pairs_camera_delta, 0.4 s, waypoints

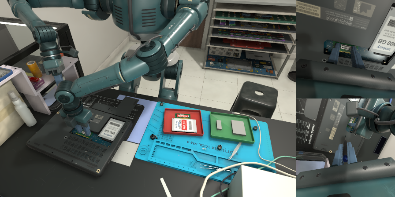R -335 -33 731, 16 94 32, 25 27 -93, 10. L -259 132 753, 4 73 68, 92 24 -31, 30. Base. Camera 625, -3 -74 -67

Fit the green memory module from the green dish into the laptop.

R: position x=+0 y=+1 z=+0 rotation rx=+0.1 ry=+0.3 rz=-0.2 grip=-10 | L: position x=+1 y=+12 z=+12 rotation rx=+0.1 ry=+0.1 rz=+0.2 | base forward=-1 left=+0 turn_left=+0.0
